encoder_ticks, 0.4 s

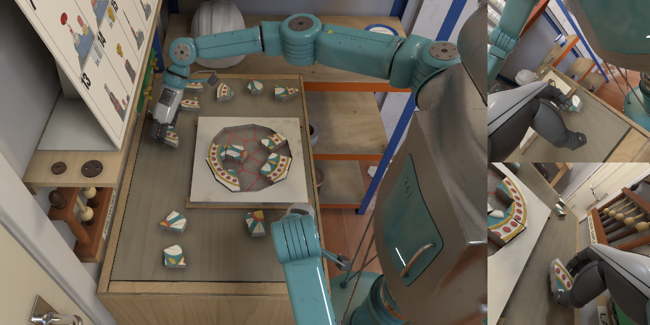R joints 88 38 -90 40 123 -59 -80, 654 -339 51, 17 -8 -98, 41 91 -1, 42, tips 15 16 124, 21 74 125, 4 73 126. L joints 63 26 -61 117 81 -79 -22, 347 2 85, 0 0 -100, 21 98 0, 60, tips 15 -9 124, 21 -84 126, 4 -84 125. Torso joints 309. Base. Camera 479 389 842, -3 -62 -79, -100 3 1
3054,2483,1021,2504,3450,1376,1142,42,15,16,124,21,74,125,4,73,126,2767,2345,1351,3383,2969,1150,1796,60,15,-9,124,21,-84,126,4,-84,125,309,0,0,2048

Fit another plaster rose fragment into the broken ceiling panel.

3137,2613,909,2787,3340,1529,1471,27,15,25,123,21,68,124,4,69,125,2769,2345,1352,3384,2971,1149,1798,60,15,-10,124,21,-84,125,4,-84,125,307,0,0,2048
